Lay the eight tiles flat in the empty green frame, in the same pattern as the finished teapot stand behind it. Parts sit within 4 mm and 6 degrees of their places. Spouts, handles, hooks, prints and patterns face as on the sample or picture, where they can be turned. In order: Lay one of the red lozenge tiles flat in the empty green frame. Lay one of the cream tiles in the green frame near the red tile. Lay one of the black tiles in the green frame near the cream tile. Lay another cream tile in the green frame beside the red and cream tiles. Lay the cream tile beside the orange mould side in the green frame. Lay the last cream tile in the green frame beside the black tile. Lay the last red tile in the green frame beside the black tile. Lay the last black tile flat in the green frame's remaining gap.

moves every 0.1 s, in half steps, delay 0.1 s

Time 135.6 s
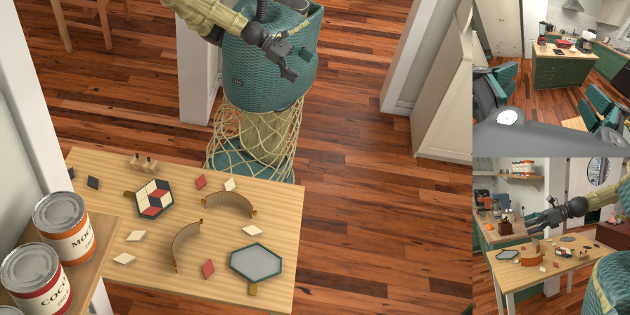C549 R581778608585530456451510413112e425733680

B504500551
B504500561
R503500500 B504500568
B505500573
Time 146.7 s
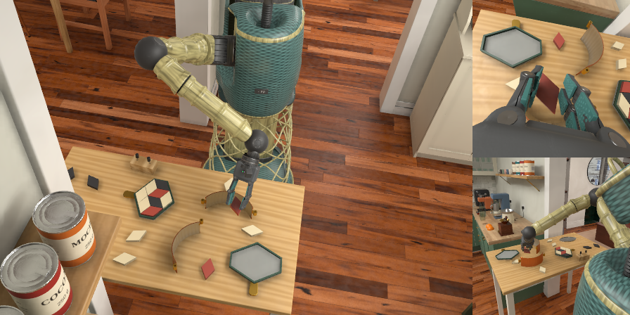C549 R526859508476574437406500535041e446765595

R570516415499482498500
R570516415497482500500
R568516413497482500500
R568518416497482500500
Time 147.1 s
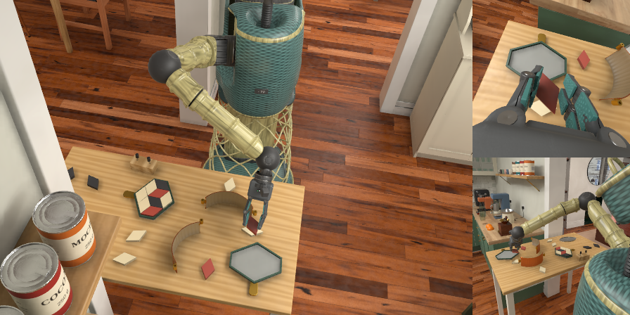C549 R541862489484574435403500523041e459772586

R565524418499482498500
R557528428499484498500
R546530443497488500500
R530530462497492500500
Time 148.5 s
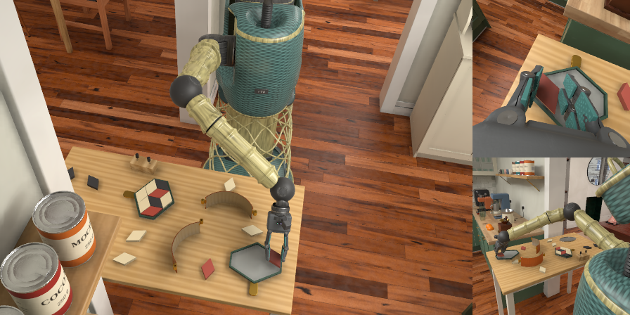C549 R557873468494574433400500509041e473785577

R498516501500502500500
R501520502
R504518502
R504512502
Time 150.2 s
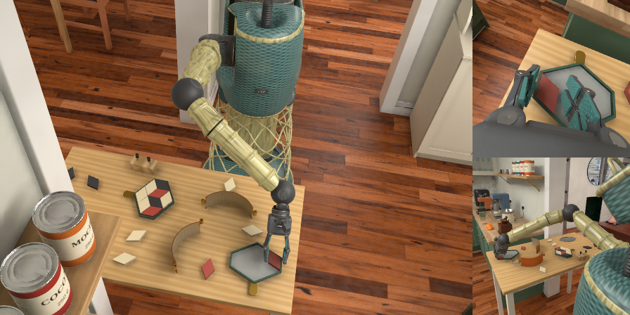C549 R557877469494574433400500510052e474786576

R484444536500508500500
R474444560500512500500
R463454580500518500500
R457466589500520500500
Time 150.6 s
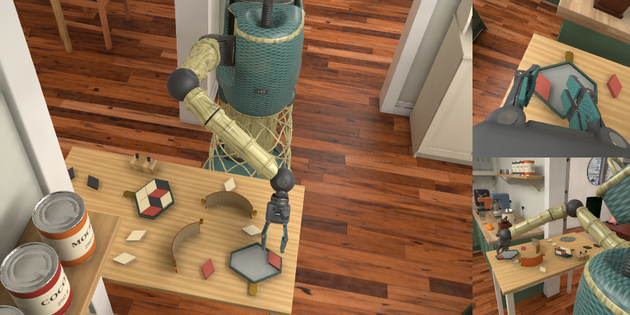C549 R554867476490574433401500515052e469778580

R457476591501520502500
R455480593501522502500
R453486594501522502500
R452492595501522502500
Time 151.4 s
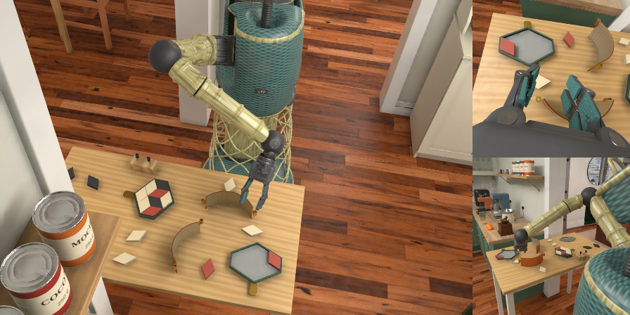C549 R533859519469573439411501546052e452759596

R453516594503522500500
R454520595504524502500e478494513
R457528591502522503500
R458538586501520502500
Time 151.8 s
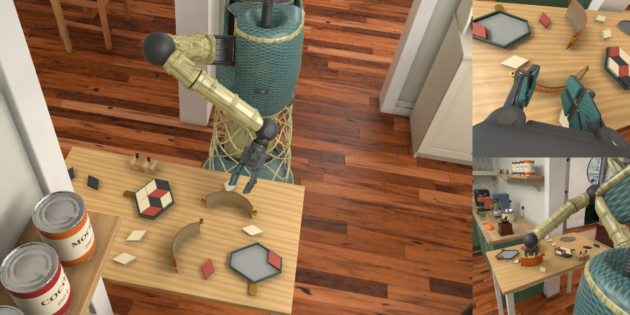C549 R523863539460573445420501559052e447758599

R464544574501518502500
R473550556503514500500
R484550536503510500500
R493542517
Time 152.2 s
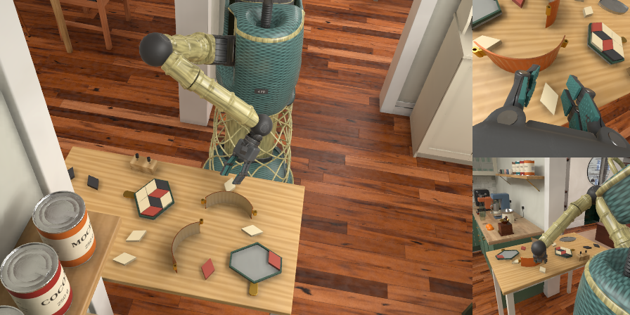C549 R516872553454573450427500568052e446760597

R497530507
R501518502
R501508502
R500504500
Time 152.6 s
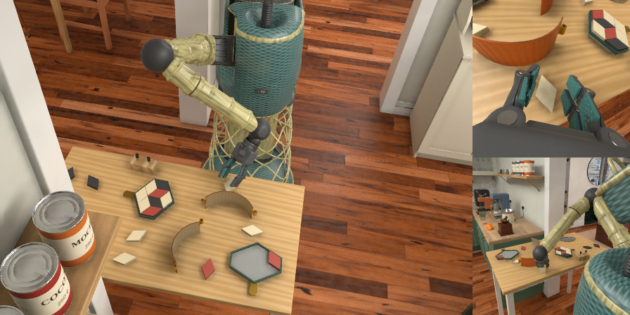C549 R515878554453573451427500569052e447763595

hold
hold
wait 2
R502504499
R500510497500502500500
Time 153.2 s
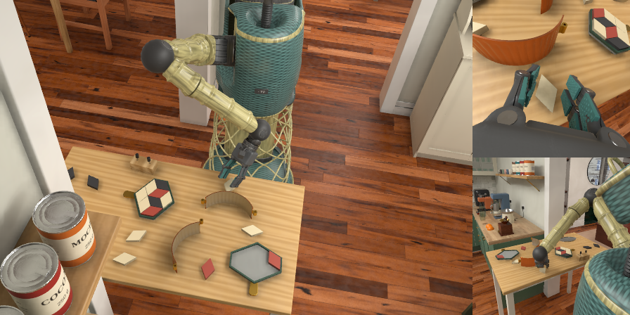C549 R515878554453573451427500569052e448763595

R502516499
R502518499
R500512500
hold
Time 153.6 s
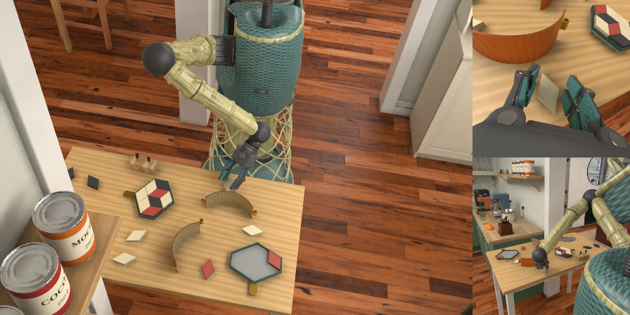C549 R515882554453573451428500570052e449765593

R501500502
R501500502500500500460
R500500500500500500460
R500500500500500500460
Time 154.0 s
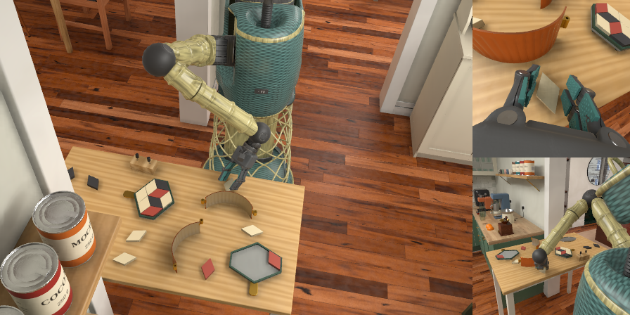C549 R515882554453573451428500570052e449765593

R502500499500500500460
R503500500500500500490
R501500502500500500490
R500500500500500500490
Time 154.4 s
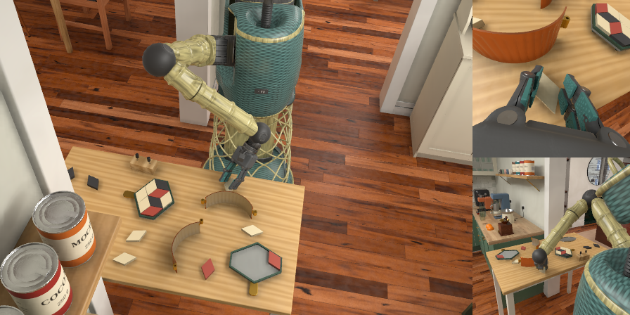C549 R516882554453573451428500570041e449765593

hold
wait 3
R500490500
R500476500
R502454499500498500500
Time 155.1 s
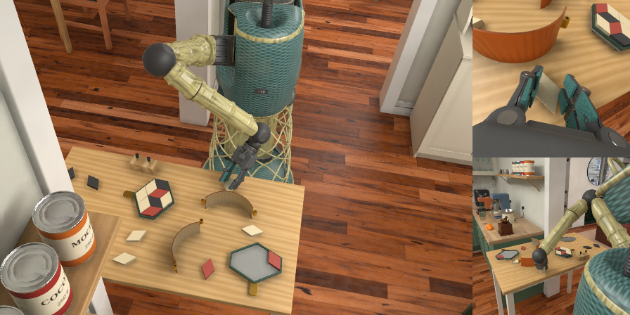C549 R515881554453573451428500570041e449765593

R502436496498496501500
R506418484498492501500
R509410467500486500500
R512418450500476500500
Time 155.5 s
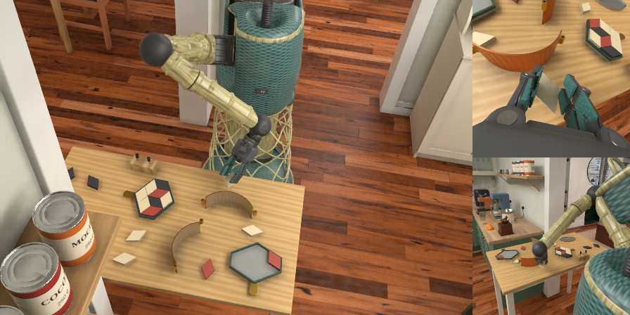C549 R516866551455573449425500566041e444755602

R514438436499468498500
R518460429499464498500
R519480426497462500500
R520494425497462500500
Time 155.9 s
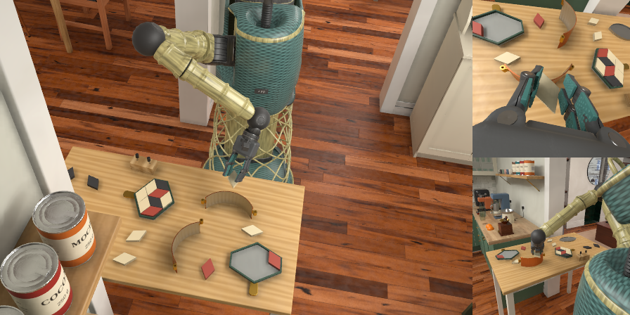C549 R520854537468574440412500547041e437755606

R520504427499462498500
R520512427499462498500
R519516426497462500500
R519518426497462500500
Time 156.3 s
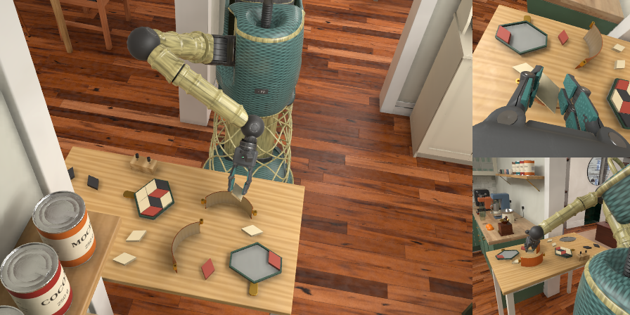C549 R523855523484573434403500524041e434759605

R520520427500462500500e480542482
R520520427499462498500e485542481
R518522429499462498500
R518522429499462498500
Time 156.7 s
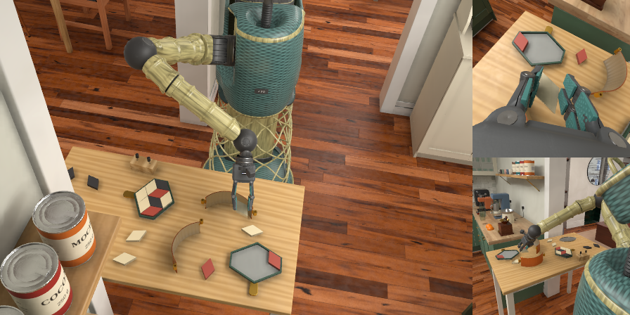C549 R528859505505573432400500493041e431768600

R520522427499462498500
R520522427499462498500
R519522426499462498500
R517520427499464498500
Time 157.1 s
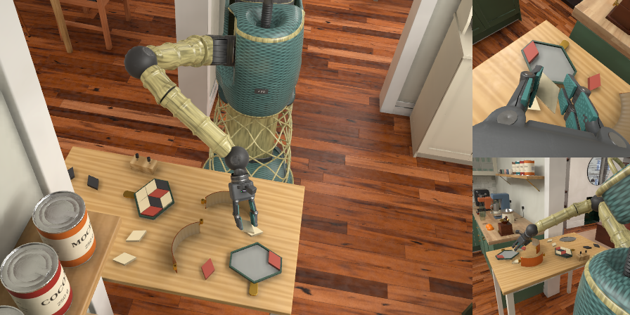C549 R532864489523574436406500465041e433775595

R518518429497464500500
R518516431497466500500
R517514434499468498500
R516514432499466498500
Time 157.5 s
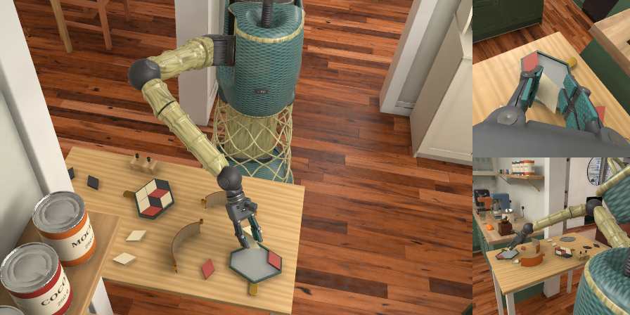C549 R536867474539574445419500442041e435788588

R516514432499466498500
R515516438499468498500
R512514448497474500500
R510514461497480500500
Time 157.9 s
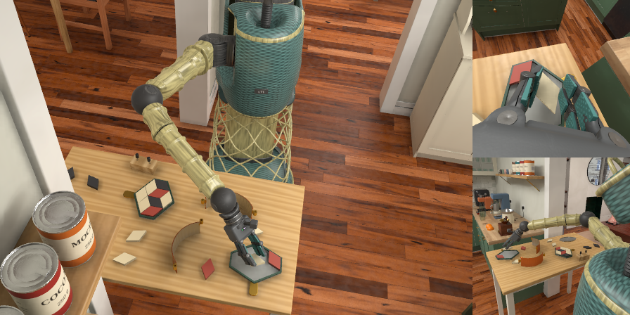C549 R539870460552574457435501424041e439810580

R509514474498486501500
R505514487
R503510498500498500500
R501504502
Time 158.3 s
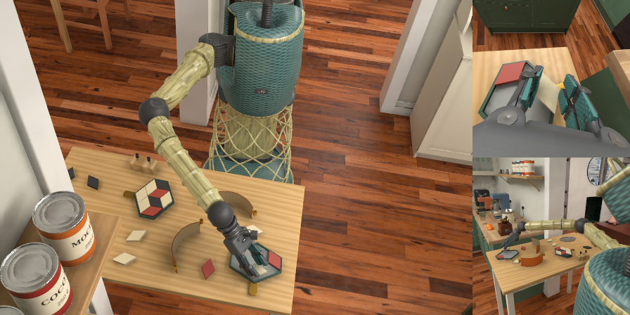C549 R540873455555573461442500418041e443816578

hold
hold
R501502502
hold
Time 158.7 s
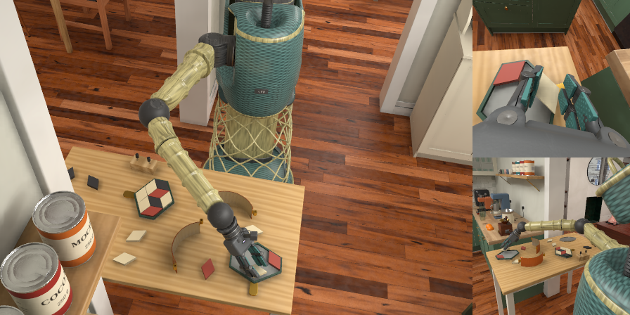C549 R540874455556573461442500418041e443816578

hold
R502502503
R503508505
R503516505
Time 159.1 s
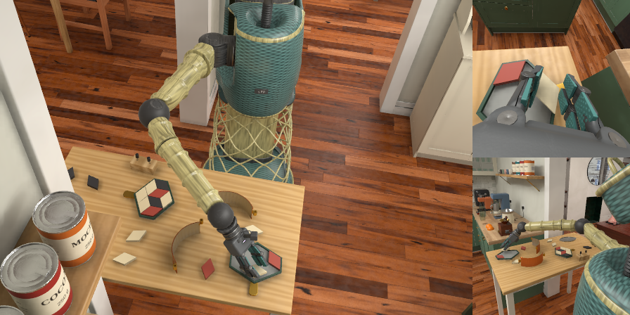C549 R540874456556573461442500418041e443816578

R501522502
R500518497
R500510497
R500504497
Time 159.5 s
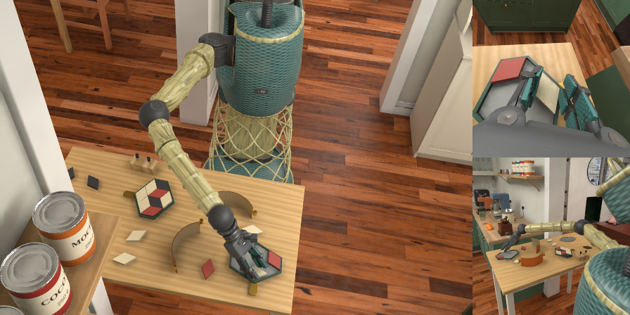C549 R541879456556573461442500418041e443819578

R500502497
hold
hold
R501500502
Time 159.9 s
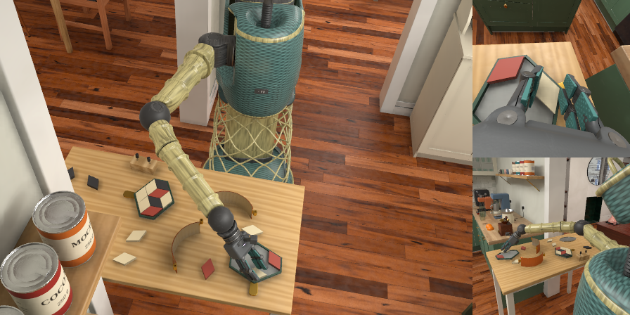C549 R541879455556573461442500418041e443819578

hold
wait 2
R500498500500500500511
hold
R501500502
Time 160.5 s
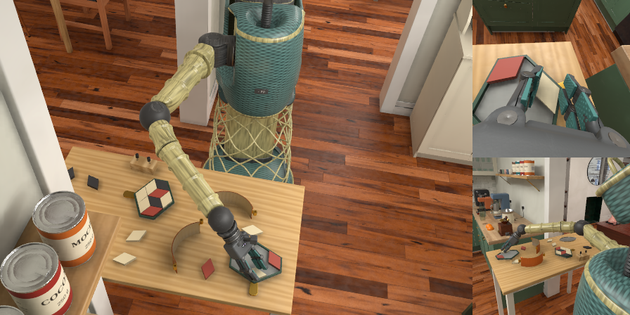C549 R541879455556573461442500418053e443819578

hold
R500494500
R500484500
R492470506500502500500
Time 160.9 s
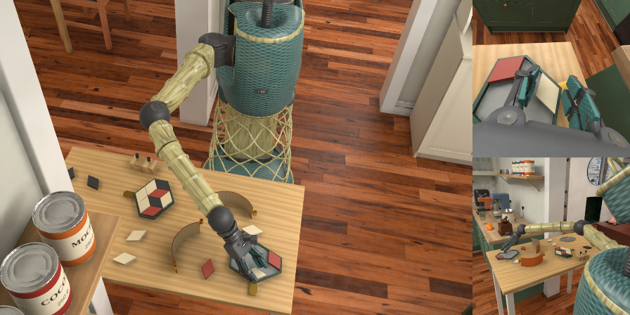C549 R540878455556573461442500418052e443818578

R477456516500504500500
R453450528500506500500
R429456542500510500500
R416464551500512500500
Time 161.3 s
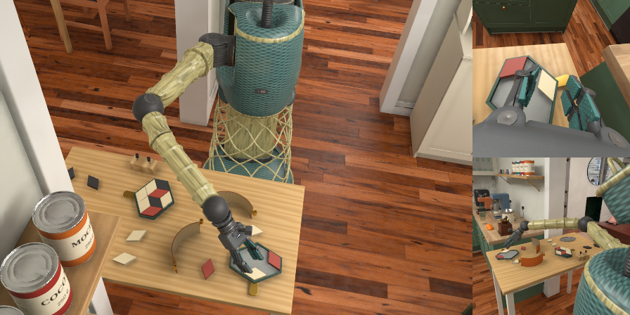C549 R531869461553573458438500422052e432810584

R411472555500512500500
R409480554500512500500
R409484554500514500500e421466565
R409486554502514499500e427468566
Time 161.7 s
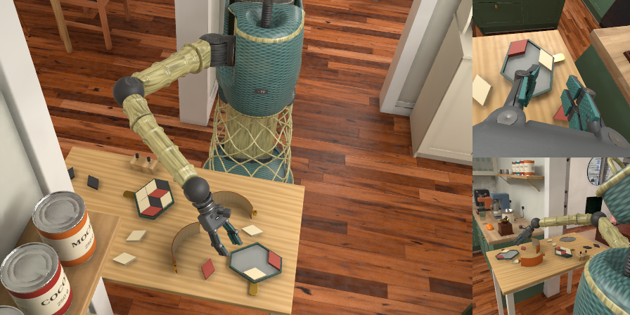C549 R511864473549573452430499428052e414803597

R407486555503512500500e427476570
R405488557503512500500e428484572
R407490555501514502500e431490575
R409492554501514502500e435494575
